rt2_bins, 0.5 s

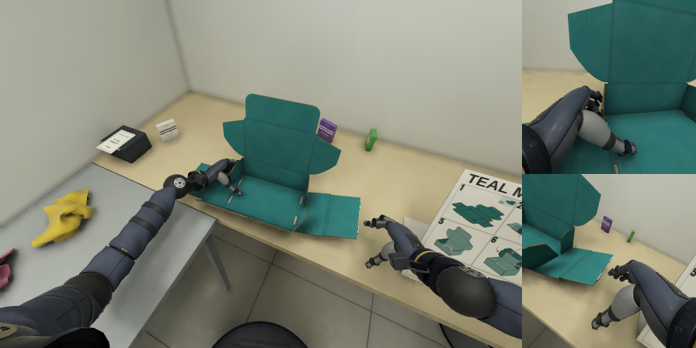R 390 -251 59, 21 32 -93, 97 -15 17, 93, tips 15 -7 124, 21 100 126, 4 101 126, -13 102 121, -28 100 105. L 605 127 21, 14 -75 -65, -94 10 -33, 66, tips 33 11 122, 15 -97 126, 6 -43 75, -10 -40 66, -21 -39 60. Base. Head 6 49. Camera 125 9 604, 65 7 -75, 10 -99 0

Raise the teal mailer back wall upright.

0 128 128 128 128 128 128 10 128 128 128 128 128 128 128 128 128 128 128 128 128 128 128 128 127 131 123 116 123 120 129 128 128 128 128 128 128 128 128 128 128 128 128 128 128 128 128 128 128 128
